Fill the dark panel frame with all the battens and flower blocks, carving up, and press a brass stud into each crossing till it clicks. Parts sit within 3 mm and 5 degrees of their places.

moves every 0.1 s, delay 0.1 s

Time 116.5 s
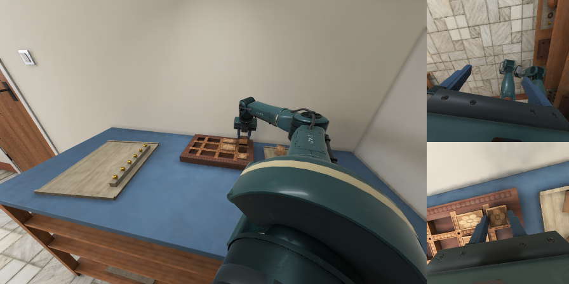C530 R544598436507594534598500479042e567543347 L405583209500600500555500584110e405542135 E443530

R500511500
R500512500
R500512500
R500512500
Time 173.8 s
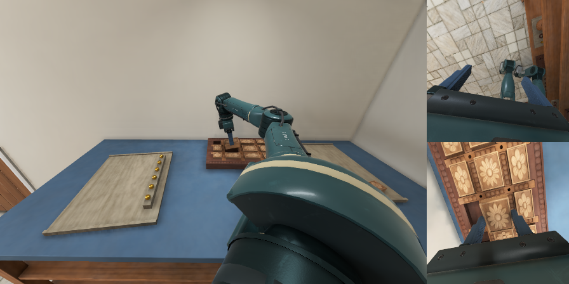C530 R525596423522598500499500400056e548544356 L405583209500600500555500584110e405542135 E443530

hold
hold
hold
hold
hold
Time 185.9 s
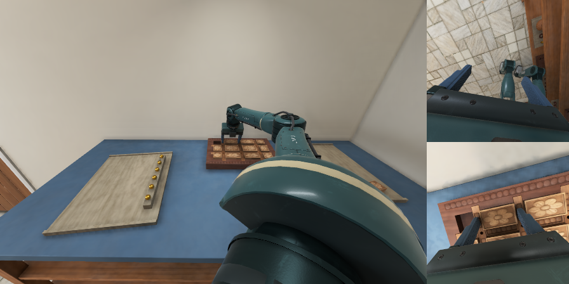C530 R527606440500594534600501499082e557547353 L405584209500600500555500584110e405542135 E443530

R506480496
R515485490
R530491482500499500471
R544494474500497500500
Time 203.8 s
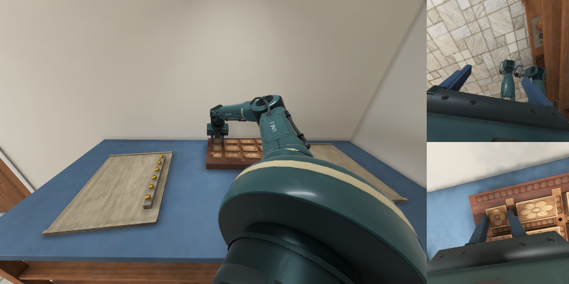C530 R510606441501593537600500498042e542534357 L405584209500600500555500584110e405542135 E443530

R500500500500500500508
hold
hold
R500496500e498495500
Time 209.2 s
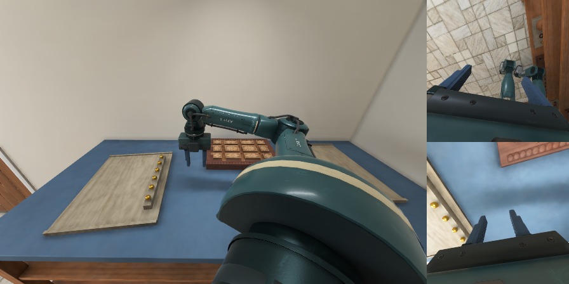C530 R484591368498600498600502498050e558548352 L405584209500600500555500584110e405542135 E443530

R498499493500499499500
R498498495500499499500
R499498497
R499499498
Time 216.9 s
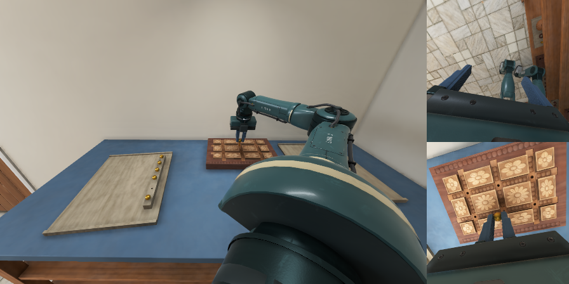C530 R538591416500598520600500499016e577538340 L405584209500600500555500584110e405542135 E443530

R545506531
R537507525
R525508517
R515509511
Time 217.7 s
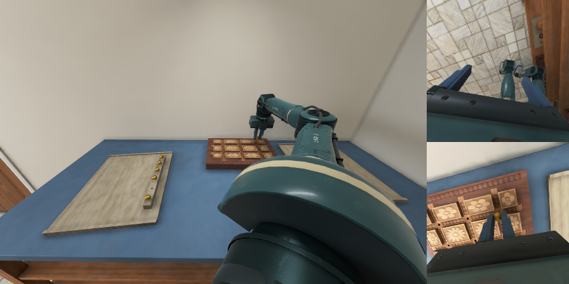C530 R562597432500598521600500499016e570541345 L405584209500600500555500584110e405542135 E443530

hold
hold
hold
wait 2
R500505499
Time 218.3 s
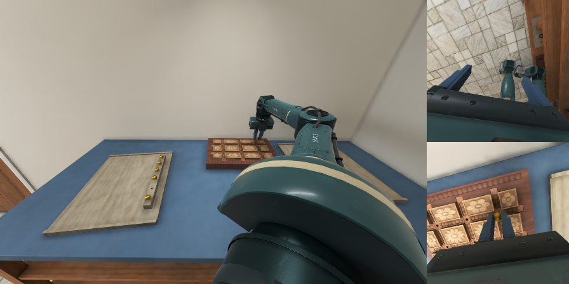C530 R562598432500598521600500499016e570541346 L405584209500600500555500584110e405542135 E443530

R501509498
R501510498
R500509499
R500510500
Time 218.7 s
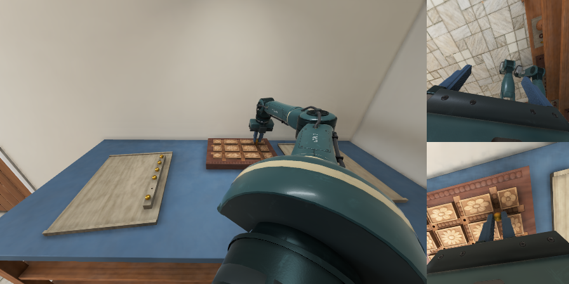C530 R562601431500598521600500499016e571541345 L405584209500600500555500584110e405542135 E443530

R500510500
R500507500
hold
hold
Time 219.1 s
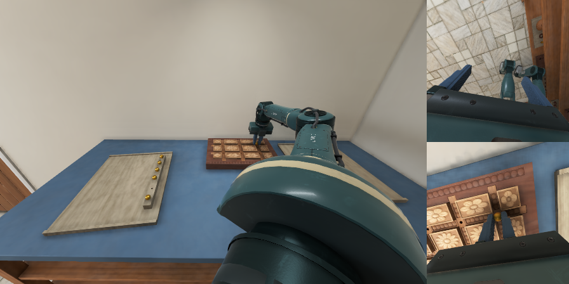C530 R562605431500598521600500499016e570541345 L405584209500600500555500584110e405542135 E443530

hold
R500499500500500500510
R500499500500500500507
hold
hold
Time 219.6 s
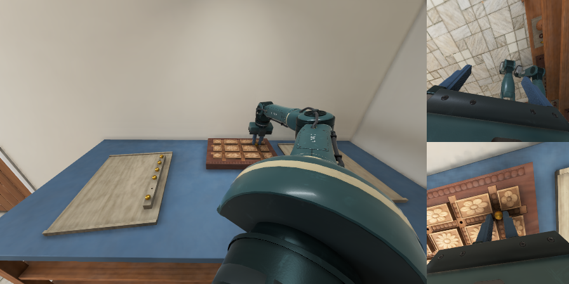C530 R562605431500598521600500499023e570541345 L405584209500600500555500584110e405542135 E443530

R500497501
R500492502
R500490502500500500477
hold
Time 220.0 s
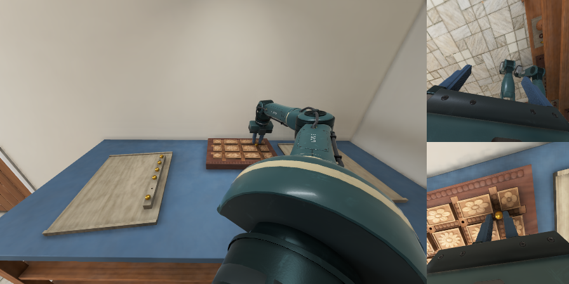C530 R562603432500598521600500499019e570542346 L405584209500600500555500584110e405542135 E443530

R500501501
R500507500
R500509500
R500507500
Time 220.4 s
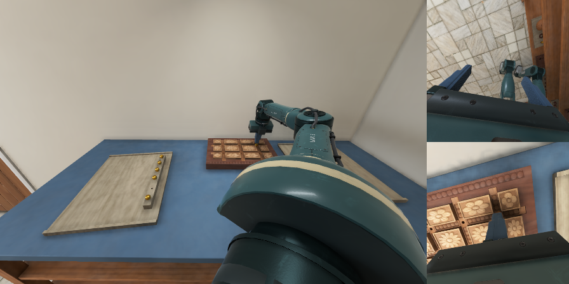C530 R562603432500598521600500499000e570542346 L405584209500600500555500584110e405542135 E443530

R500505500
hold
hold
R499505501
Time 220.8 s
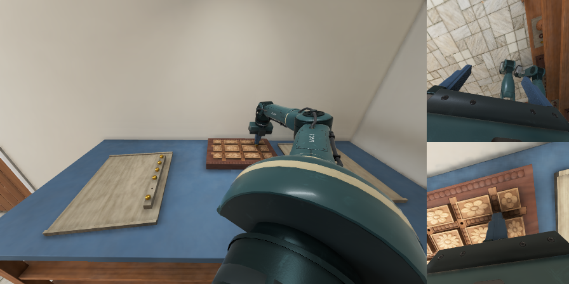C530 R562605432500598521600500499000e570542346 L405584209500600500555500584110e405542135 E443530

R499508501
R500510501
R500512501
R500512501
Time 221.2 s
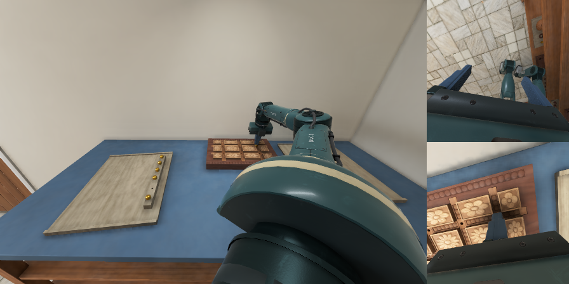C530 R562605433500598522600500499000e570542347 L405584209500600500555500584110e405542136 E443530

hold
hold
R500500501
R498489500499500499536
R490483496500500500500
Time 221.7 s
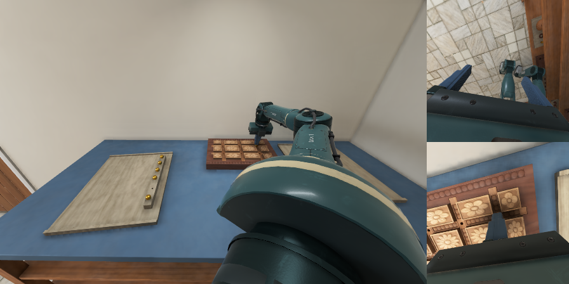C530 R562605432500598521600500499000e570542346 L405584209500600500555500584110e405542135 E443530

R480483488499500500500
R465489481498500500500
R453493475497500500500
R447494471497500500500
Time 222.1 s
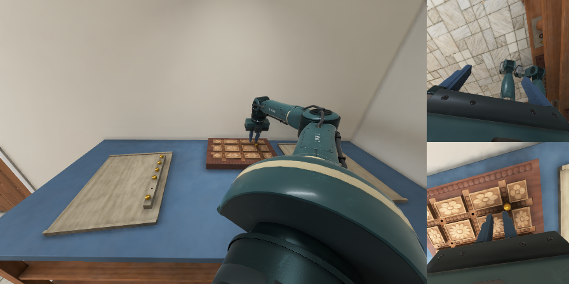C530 R553599428500598520600500499025e572540344 L405584209500600500555500584110e405542135 E443530

R444495469497500500500e500504502
R443497469497500500500
R443497470497500500500
R443498470497500500500
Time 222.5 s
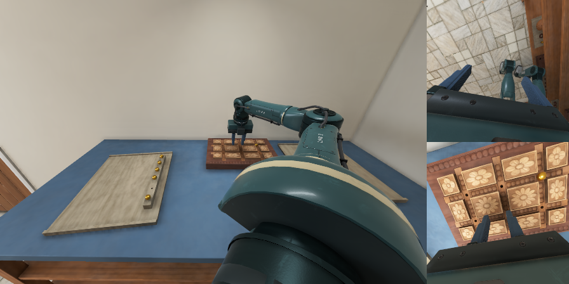C530 R530596415500599516600500499036e572540344 L405584209500600500555500584110e405542135 E443530

R443499470497500501500
R443500469496500501500
R444499470
R444499470497500500500
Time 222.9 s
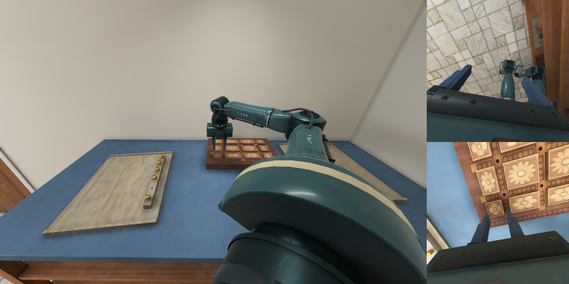C530 R505595402500599511600500498036e564544349 L405584209500600500555500584110e405542135 E443530

R443500470497500500500
R443501470497499500500
R443501470497499500500e458508511
R444501470497500500500
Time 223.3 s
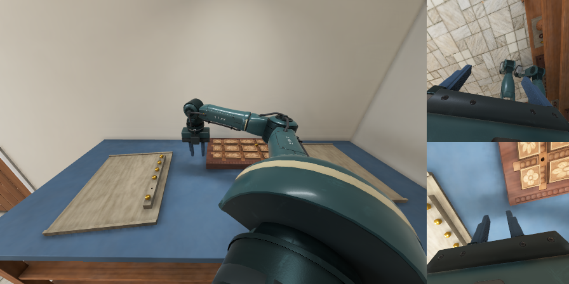C530 R480595390500600508600500499036e549549355 L405584209500600500555500584110e405542135 E443530

R444501470497500500500
R445503471497500501500
R448503473497500501500
R456503477498500500500
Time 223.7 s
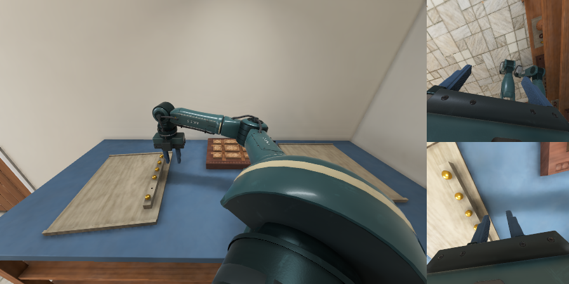C530 R456596377500600503600500499036e529552358 L405583209500600500555500584110e405542135 E443530

R465504481498500500500
R478505488
R489506494
R496504498
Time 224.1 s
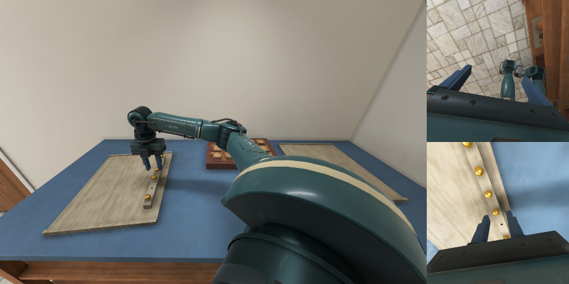C530 R441597369500600500600500499036e515554357 L405583209500600500555500584110e405542135 E443530

hold
hold
hold
hold
R500505499500500500492
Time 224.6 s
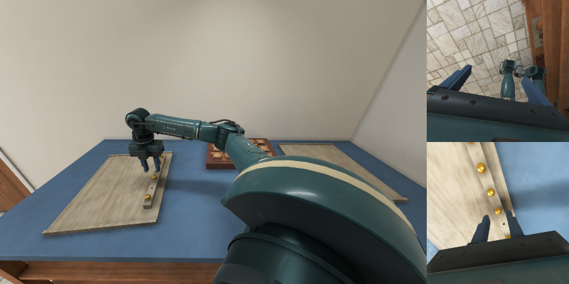C530 R440598368500600500600500499036e514554357 L405583209500600500555500584110e405542135 E443530

R500511498
R500517498
R500519499
R500516500
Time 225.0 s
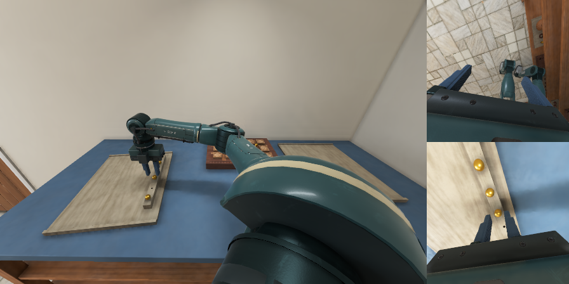C530 R440603367500600500600500499028e514556356 L405583209500600500555500584110e405542135 E443530

R500511500
hold
hold
R500500500500500500481
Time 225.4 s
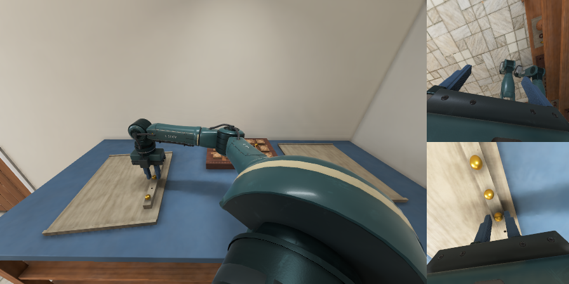C530 R440607367500600500600500499028e515558356 L405583209500600500555500584110e405542135 E443530

hold
hold
hold
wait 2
R500495500
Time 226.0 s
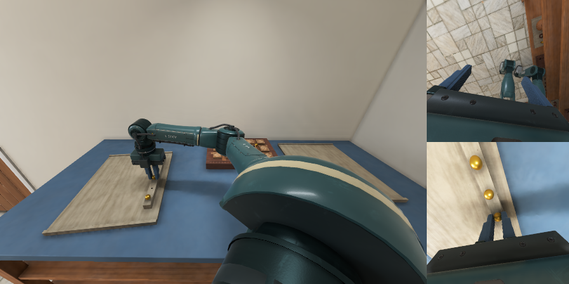C530 R440607367500600500600500499017e515558356 L405583209500600500555500584110e405542135 E443530

R500489500
R500485500
R500483500
R500481501
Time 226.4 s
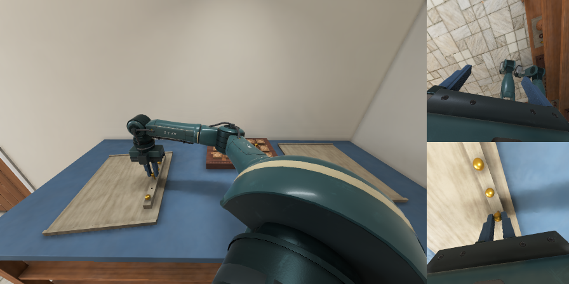C530 R440603367500600500600500499017e514556356 L405583209500600500555500584110e405542135 E443530

R501480501
R509482504
R521485509
R536487517
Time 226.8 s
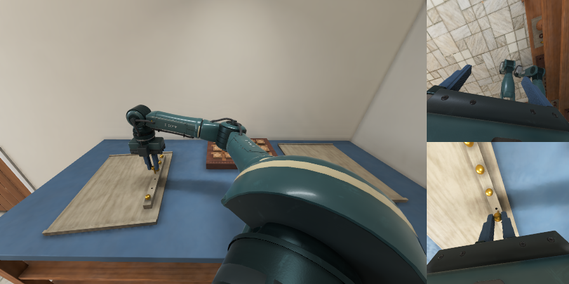C530 R443595369500600500600500499017e515553357 L405583209500600500555500584110e405542135 E443530

R548490523
R554493525
R556494525
R557496526
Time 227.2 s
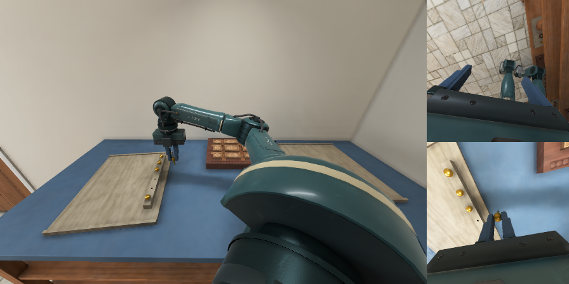C530 R463591378500600500600500499017e532551358 L405583209500600500555500584110e405542135 E443530

R556497526
R556498526
R556499526
R557500526
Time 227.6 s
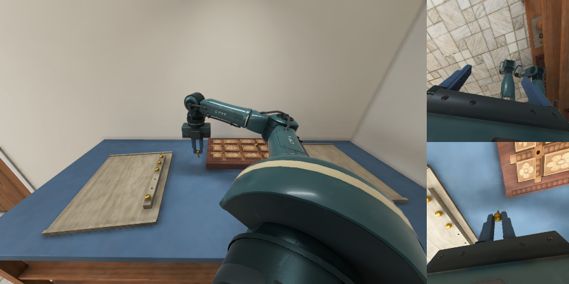C530 R487590389500600500600500499017e551547355 L405583209500600500555500584110e405542135 E443530

R556501526
R556501527
R556502527
R555504526
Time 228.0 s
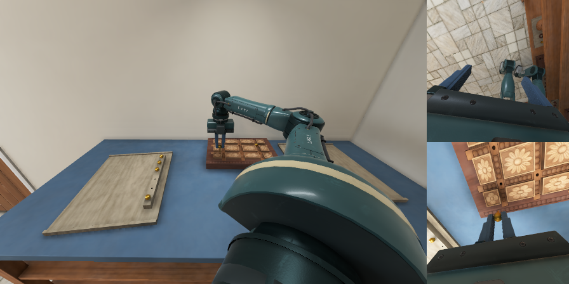C530 R512590401500600500600500499017e565543349 L405583209500600500555500584110e405542135 E443530

R553505524
R546506521
R537508517
R524509512
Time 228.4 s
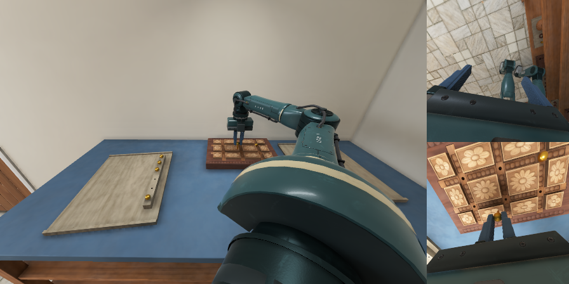C530 R533593410500600500600500499017e571540345 L405583209500600500555500584110e405542135 E443530

R513509507
R505509503
R501507500500500500500
R499505500
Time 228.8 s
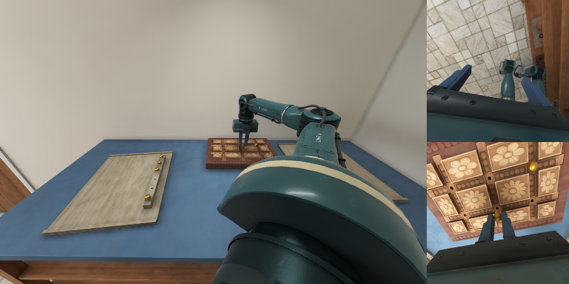C530 R539597413500600500600500499017e572540345 L405583209500600500555500584110e405542135 E443530

R499504500
R499503500
hold
hold
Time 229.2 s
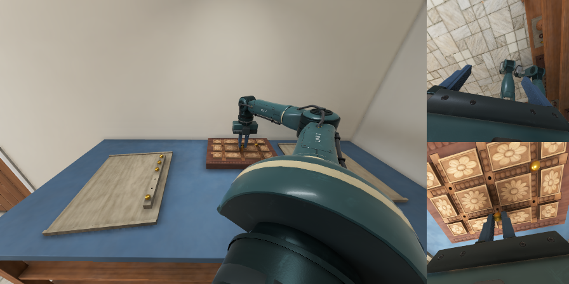C530 R538598413500600500600500499017e572540345 L405583209500600500555500584110e405542135 E443530

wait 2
R500505500
R499509500500500501500
R499511501
R499510501
R500510500
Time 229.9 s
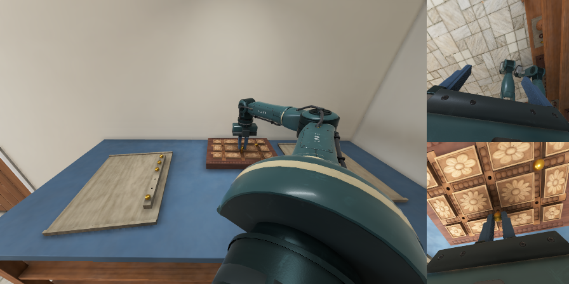C530 R538601413499600500600501499017e571540345 L405583209500600500555500584110e405542135 E443530

R500510500
R500507500
hold
hold
